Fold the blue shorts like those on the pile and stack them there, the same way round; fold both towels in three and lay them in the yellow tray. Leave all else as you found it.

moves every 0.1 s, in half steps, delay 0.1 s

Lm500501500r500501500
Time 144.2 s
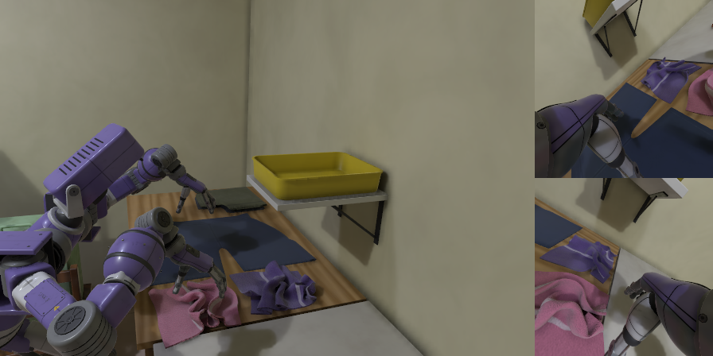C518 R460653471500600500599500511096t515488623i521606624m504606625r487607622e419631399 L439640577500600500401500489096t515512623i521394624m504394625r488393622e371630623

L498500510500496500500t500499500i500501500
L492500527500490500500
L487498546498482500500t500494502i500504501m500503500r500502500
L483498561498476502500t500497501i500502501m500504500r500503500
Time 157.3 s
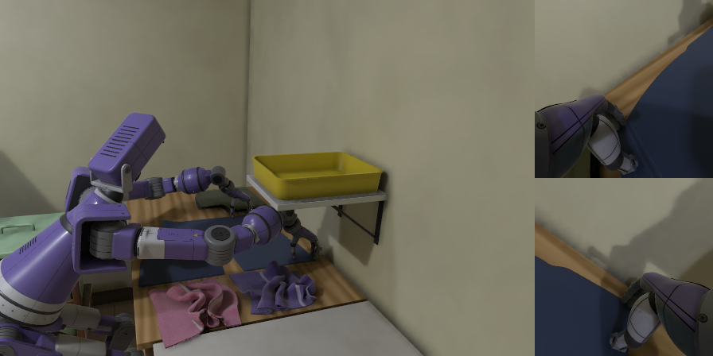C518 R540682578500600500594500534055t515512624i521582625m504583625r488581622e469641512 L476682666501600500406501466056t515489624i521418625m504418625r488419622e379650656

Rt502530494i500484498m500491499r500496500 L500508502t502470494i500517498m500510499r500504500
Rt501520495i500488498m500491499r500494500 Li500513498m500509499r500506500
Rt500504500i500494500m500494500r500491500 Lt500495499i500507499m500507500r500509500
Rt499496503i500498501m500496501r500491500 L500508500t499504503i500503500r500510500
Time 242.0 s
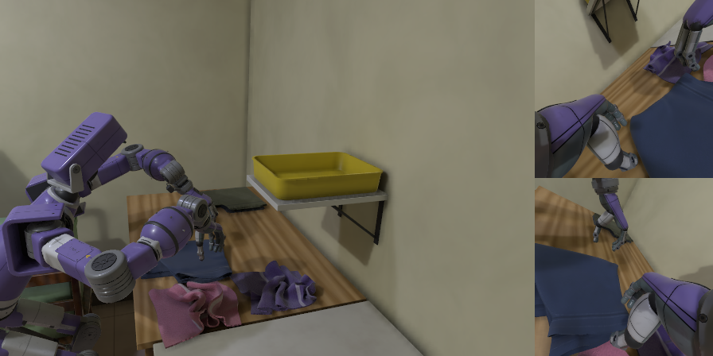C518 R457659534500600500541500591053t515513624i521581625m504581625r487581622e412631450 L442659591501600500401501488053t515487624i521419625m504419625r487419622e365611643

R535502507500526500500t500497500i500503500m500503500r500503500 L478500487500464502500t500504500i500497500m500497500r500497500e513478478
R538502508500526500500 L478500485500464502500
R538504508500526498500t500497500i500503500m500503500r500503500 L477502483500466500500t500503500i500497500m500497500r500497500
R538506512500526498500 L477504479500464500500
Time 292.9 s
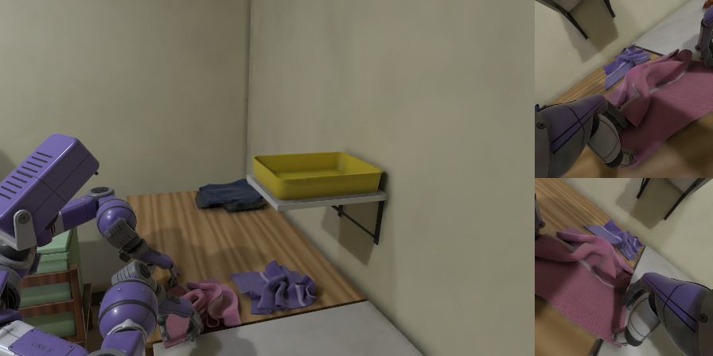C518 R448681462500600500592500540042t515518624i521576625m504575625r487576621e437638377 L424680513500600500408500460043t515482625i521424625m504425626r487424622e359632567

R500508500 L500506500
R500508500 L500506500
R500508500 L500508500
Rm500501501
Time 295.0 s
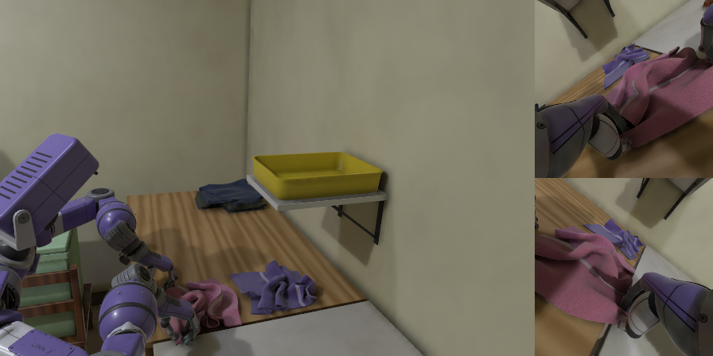C518 R448682462501600500592499540008t516539622i521561624m504563624r487561621e436639377 L424682513501600500408501460007t516460621i520441624m504436624r487438622e359633567

Rm500500501r500499500 Lt499504502i501499501m500500501r500502500
Rt500493502i500504501m500502501r500504500 Lt499507502i501495501m500498501r500497500
Rt500490502i500507501m500505501r500508500 Lt499511502i500492501m500496501r500492500
Rt499489502i500508501m500505501r500508500 Lt499512502i500491501m500495501r500492500
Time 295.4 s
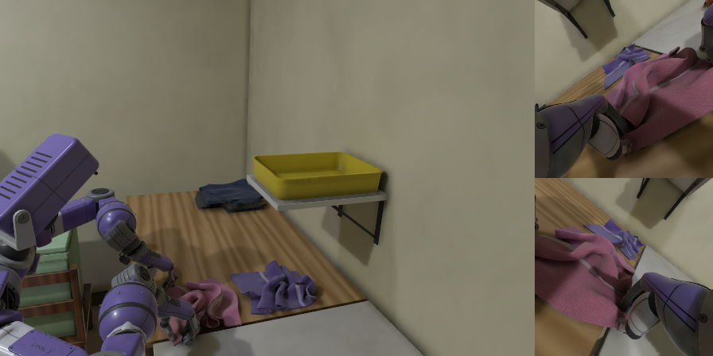C518 R448682462501600500592499540012t516535623i521561624m504563625r487562621e436639377 L424682513501600500408501460011t516464623i521440624m504436624r487438622e359633567

Rt499489501i500508501m500505500 L500506500t499511501i500491501m500495501
Rt500490501i500507501m500504500 Lt500510501i500492501m500496501
Rt500491501r500501500 Lt500509501i500493501m500497501
R500506500t500492501i500505501 L500506500
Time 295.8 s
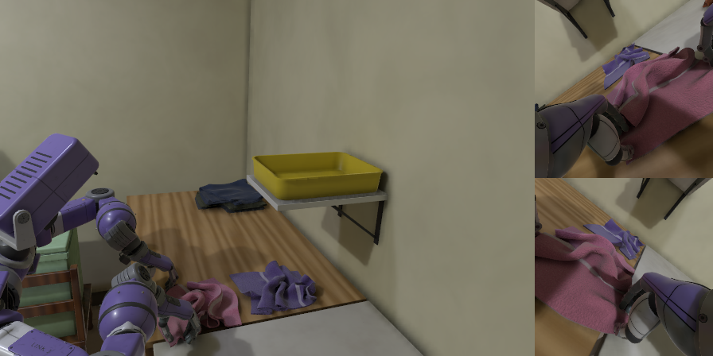C518 R448682462501600500592500540027t515526624i521568625m504570625r487569621e436639377 L424682513501600500408501460028t515475624i521432625m504431625r487431622e359633567

Rt500499501i500502501r500496500 Lt500501501i500497501r500503500
Rt501516497i500492499m500495499 Lt501484497i500507499m500504499r500504500
Rt503533489i500483495m500490497 L500506500t503467489i500517495m500509497
Rt506543479i499476491m500486495r500498500 Lt506457479i499524491m500513495r500502500
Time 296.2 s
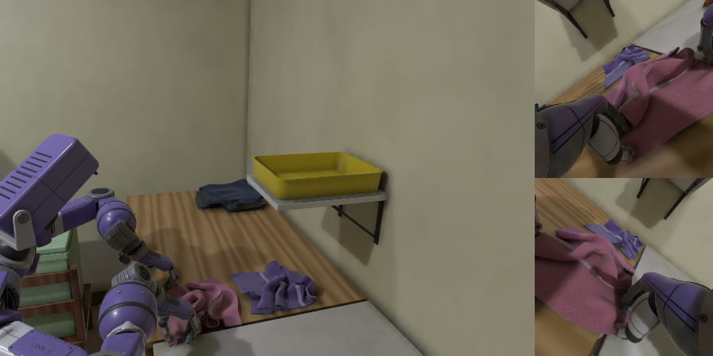C518 R448682462500600500592500540019t515532623i521565625m504568625r487565621e437639377 L423681513500600500408500460021t515469623i521434625m504433624r487434622e359633567

Rt505531483i499481492m500488496r500497500 L500504500t505468482i499520492m501511496r500503500
Rt503523488i499484494m500493498r500496500 Lt504476487i500517494m501509498r500504500
R500504498t503519491i500486496m501495499r500496500 L500504500t503479489i500516495m501507499
R500506498t502514494i500488497m501496499r500497500 Lt503482492i500514496r500503500
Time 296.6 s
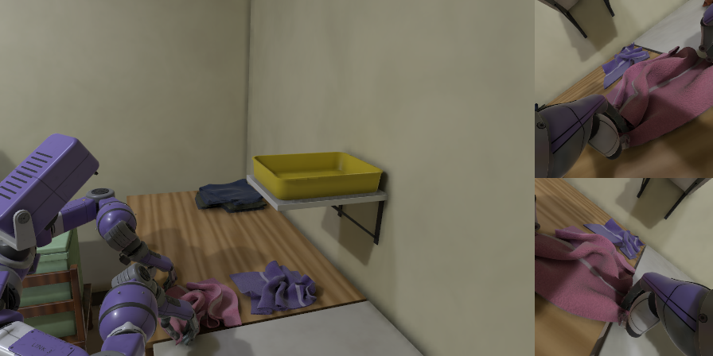C518 R448682462500600500592500540001t516544620i520560623m503560623r487562621e437639377 L424682513500600500408500460002t517456620i521440623m505439623r487438622e359633567

Rt501507498i501492498m501497500r500497500 L500506500t501487495i499511497m500506499r500504500
R500508500t500503499i500494499m500498500r500497500 Lt500494498i500507498m500504499
Rt500502500i500495499m500499500 Lt500495499i500507499m500503500r500503500
Rt500500501i500496500m500499500 Lt500498500i500505499
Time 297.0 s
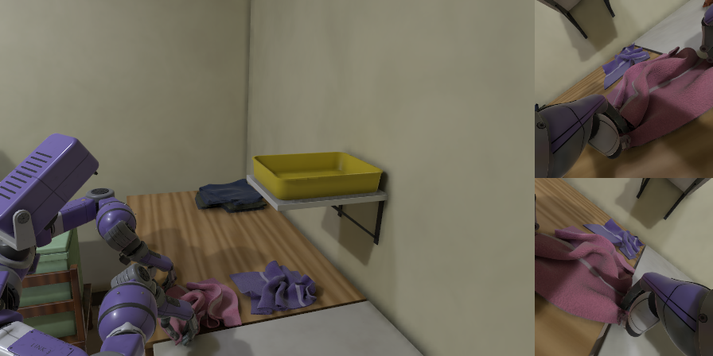C518 R448682462501600500592499540002t516542621i521560624m504560624r487558621e436639376 L424682513501600500408501460002t516457621i521440624m504440624r487442622e359633567

R500506500t501509497i500492498m500497499 Lt501489496i500510497m500505499
Rt503521490i499485494m500493497r500499500 L500506500t502478489i499516493m500509496r500501500
Rt504532481i499478490m501489495 Lt504470482i499521490m500511495
Rt505533480i499477489 Lt504469481i499522490m500512495
Rr500499500 Lt505468481i499523490
R500508500t505533480i500476489m500489495 Li499524489m501511495r500501500
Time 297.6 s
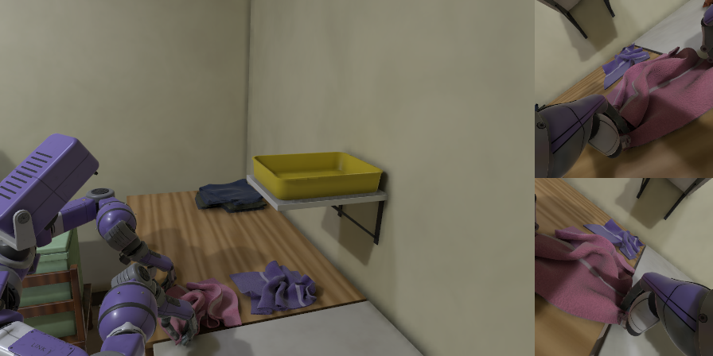C518 R448682462501600500592499540000t516543621i521559624m505559624r487556621e436639376 L424682513501600500408501460000t517456621i522441625m504442624r487444622e359633567

Rr500499500 Lt504467480m501511495r500502500
Rr500499500 Li495525489m501511496
Rt506533479i500475489m501488495r500499500
Rr500499500 Lt503467479m501511495r500501500
Rt506534479r500499500 Lt503466479i497526488r500502500
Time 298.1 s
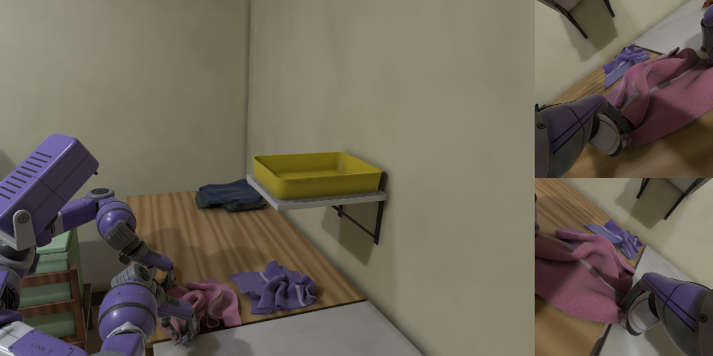C518 R448682462501600500592499540000t516543621i520559625m504558624r487555621e436639377 L424681513501600500408501460000t518456621i523440625m504445624r487446622e359633567

Ri499475488r500499500 Lm501511495
hold
Rr500499500
Li499527488
hold
R498498500 L500498500
R500482500 L500484500t504465478i499527487
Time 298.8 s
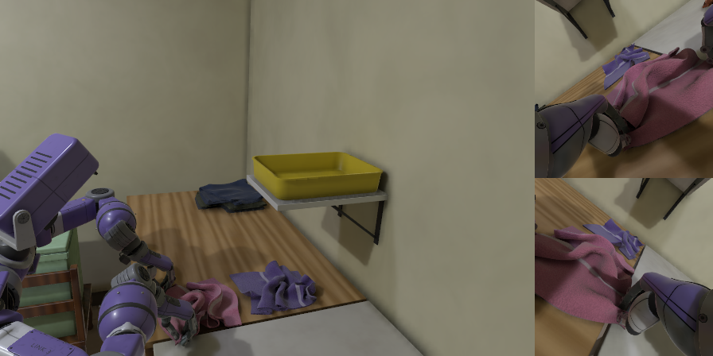C518 R448682461501600500592499539000t517543622i522559625m504557624r487553621e436639376 L424681513501600500408501460000t517456621i521440625m505445624r487448622e359633567

R502462500 L502462500500500502500
R502442500500500502500m500489495 L502442500i499528487r500501500
R502428500i497474488 L504430501m500512494
R502420500e503454508 L506424501e501456494
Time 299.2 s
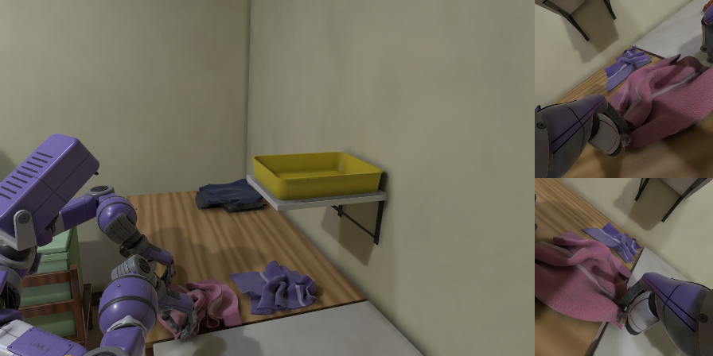C518 R448675461500600500592500540000t517544622i522559625m504557624r487553621e437636377 L424675513500600500408500460000t517456622i521440626m505445624r487448622e360630567

R504418501t504535478m501490495 L506420501
R506418501m501490495r500499500 L506418501t505464478
R506418501 L508418501500502502500
R506418499498502500500i498473487m501489495 L510420500
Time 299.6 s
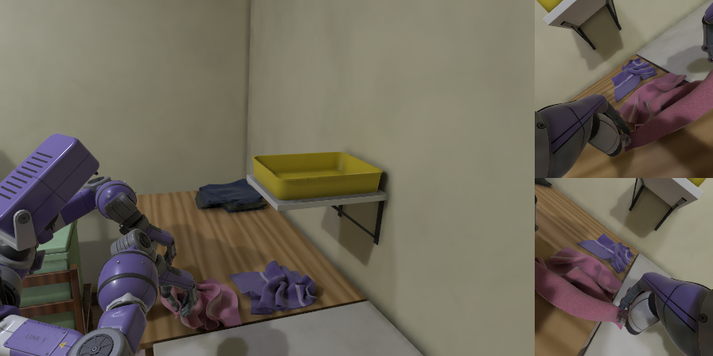C518 R449658462499600500592500540000t517544622i522559625m504556624r487553621e437627378 L425658513500600500408500460000t516456622i520440626m504445624r487449622e360622566

R506418499 L510420502t505464477i499529486m501512494r500501500
R506418501e496454515 L510418502e504456487
R507418503e496452515 L510418502e503470493
R508420501 L510420502500502498500e508462483
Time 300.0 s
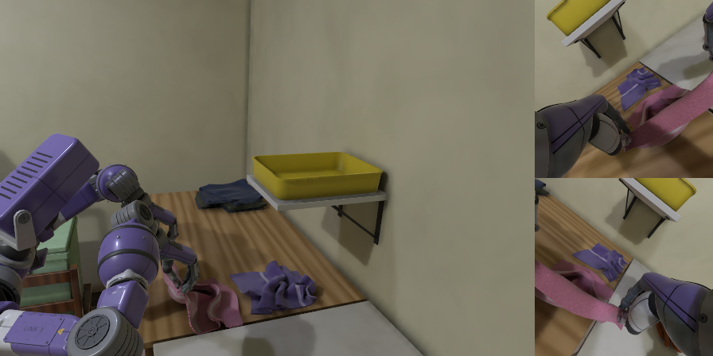C518 R450641462499600499592501539000t516544622i521559625m504555624r487552621e437619382 L427641514499600500408499461000t517456622i521440626m504445625r487449622e362613563

R509420503500502500500t505536478 L513420504500502500500e509460480
R508416501 L513416504e509456478
R508424501 L512424502e511466480
R509434503i499472487r500499500 L511432504e509468480
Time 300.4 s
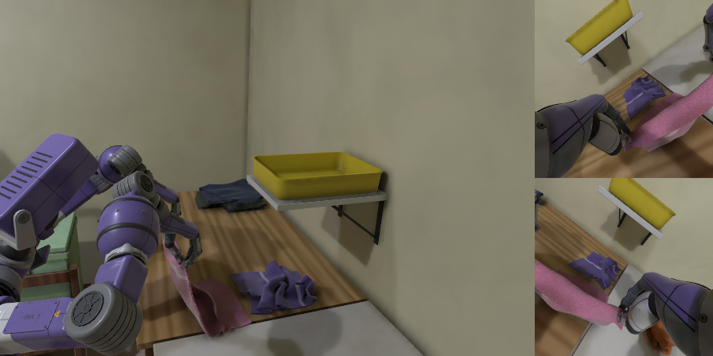C518 R452624462499600499592501538000t516544622i521559625m504555624r487552621e436610386 L429624514499600500408499462000t517456622i521440626m504445625r487449622e364606559

R507450503m501488494 L510446502e506472483
R504462501t505536477 L507462503
R504476499 L504476501
hold
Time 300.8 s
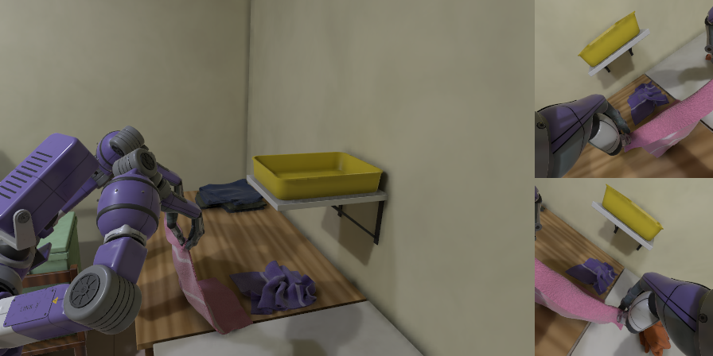C518 R453612462499600499592501538000t516544622i521559626m504555624r487551621e435604389 L431612515499600500408499462000t517456622i521440626m504445625r487449622e365600556

L502498500
hold
L500500500500502500500
R500500500
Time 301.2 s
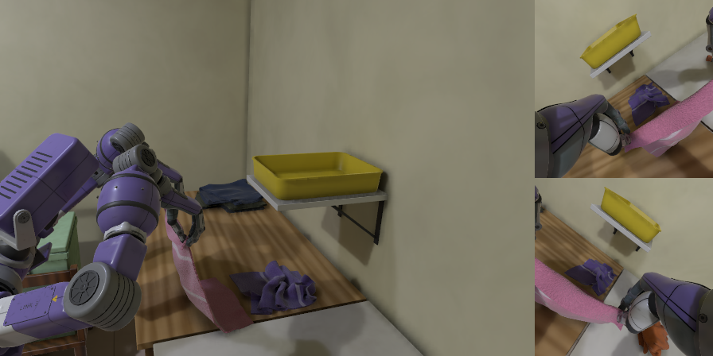C518 R453611462499600499592501538000t516544622i521559626m504555624r487551621e434603389 L432611515499600500408499462000t517456622i521440626m504445625r487449622e366599555

hold
hold
hold
hold
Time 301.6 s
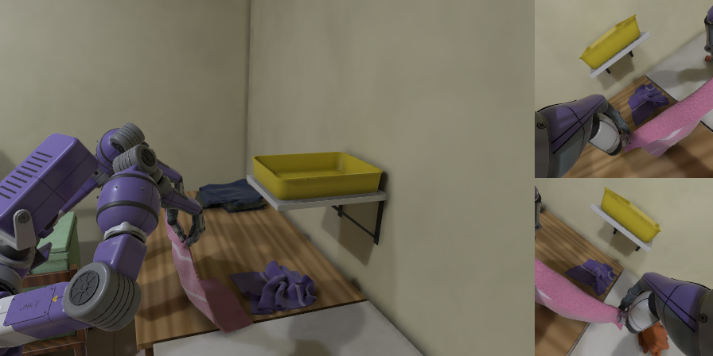C518 R453611462499600499593501538000t516544622i521559626m504555624r487551621e434603389 L432611515499600500407499463000t517456622i521440626m504445625r487449622e366599555

hold
hold
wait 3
R500498500
R498492500e503502508 L500492500e506502499
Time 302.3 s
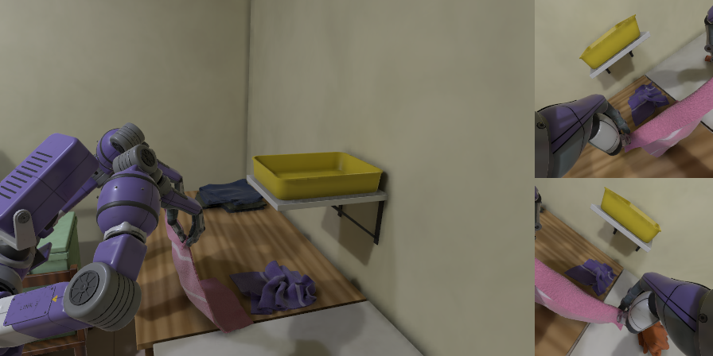C518 R453611462499600499593501538000t516544622i521559626m504555624r487551621e434603389 L432611515499600500407499463000t517456622i521440626m504445625r487449622e366599555

R498480500e506498511 L498480500e512498496
R498470500e504488514 L498470498e514490496
R498460498e500476510 L498460498e511480494
R500452498e498470510 L500452500502500498500e509472491
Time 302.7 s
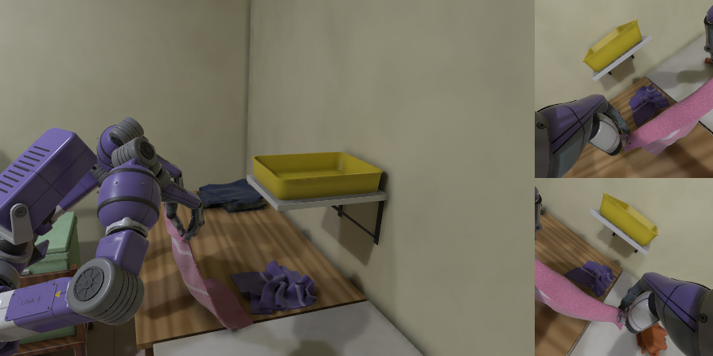C518 R453606462499600500592501538000t516544622i521559626m504555624r487551621e435602392 L431606515499600500407499463000t517456622i521440626m504445625r487449622e367598555

R500448500e496466515 L500448500e508470489
R500454500e496468513 L500454500e509470491
R500454500e495466509 L500456500e505468491
R500458500e495466507 L500458500e503468491
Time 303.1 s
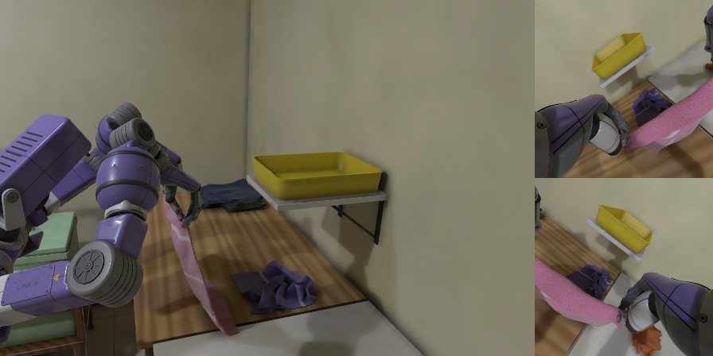C518 R453596462499600499592501538000t516544622i521559626m504555624r487551621e434595394 L431595515500600501407500463000t517456622i521440626m504445625r487449622e369592553

R500466500500502498500e497472505 L500466500e503472493
R500464500e497472505 L500464500e503470493
R500462500e497468505 L500462500e501468494
R500460500e496466503 L500460500e501468494
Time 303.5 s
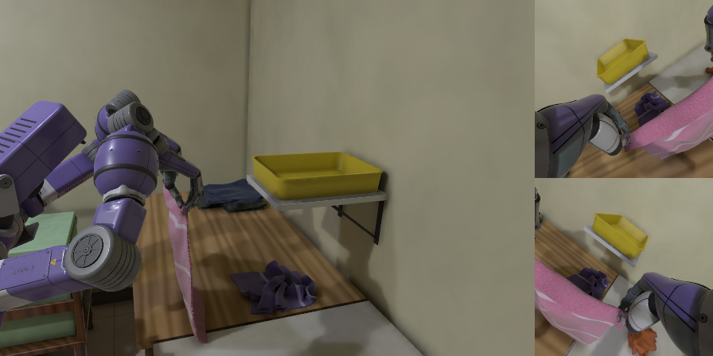C518 R453587462500600500593500537000t516544622i521559626m504555624r487551621e434588396 L431587515500600501407500463000t517456622i521440626m504445625r487449622e370586551

R500460500e496464503 L500458500e503466493
R500454502e494460503 L502456500e503462491
R500460500e494462503 L500460500e501466494
R500460500e494464501 L500460500e501466494
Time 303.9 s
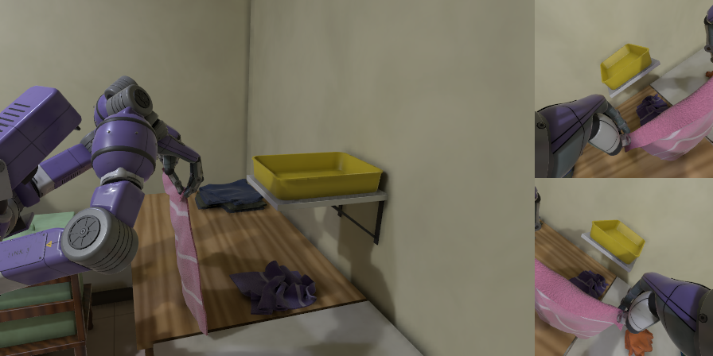C518 R453579462500600500593500537000t516544622i521559626m504555624r487551621e433581396 L431579515500600501407500463000t517456622i521440626m504445625r487449622e370579550

R500464500e496466501 L500462500e503470493
R500458500e496462501 L500460500e503466493
R500452500e494458503 L500454500e503462491
R500454500e494458503 L500454500e501462492
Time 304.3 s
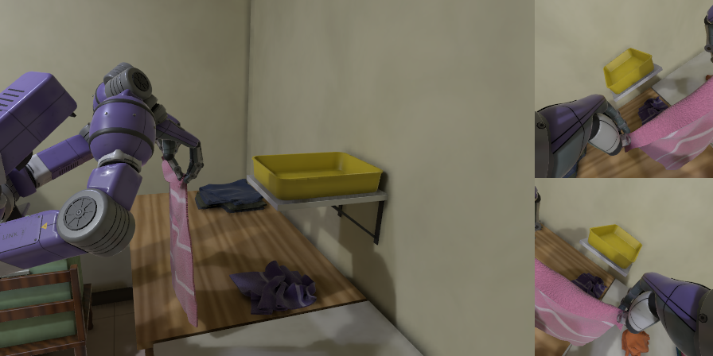C518 R453569462500600500593500537000t516544622i521559626m504555624r487551621e431570397 L431569515500600501407500463000t517456622i521440626m504445625r487449622e371570548

R500462500e496464501 L500460500e499464494
R500460500e496462501 L500460500e497462494
R500456502e494460503 L502456500e497460494
R502460502e494462501 L502460500e497462494
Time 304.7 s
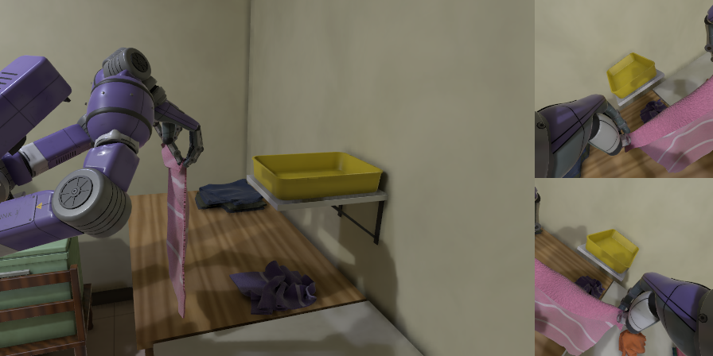C518 R453561462500600500593500537000t516544622i521559626m504555624r487551621e430564397 L431561515500600501407500463000t517456622i521440626m504445625r487449622e370564547

R502470500e495468497 L502470500e496468499
R502482500500500502500e497478496 L502482502e496478501
R502494500 L502494502498500502500
hold
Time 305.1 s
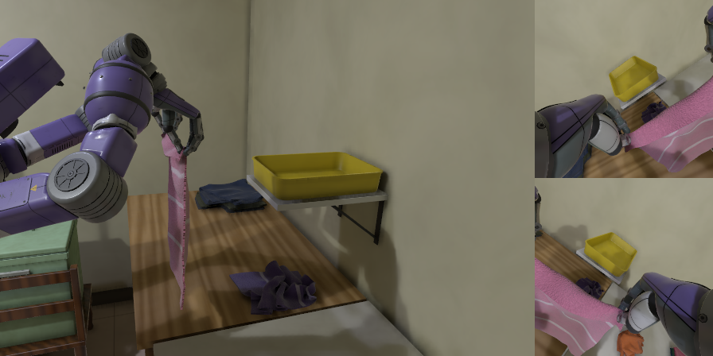C518 R453556462499600500593501537000t516544622i521559626m504555624r487551621e429557397 L432555515500600501407500463000t517456622i521440626m504445625r487449622e370557546

L500502500500500500500
R498494500
hold
hold
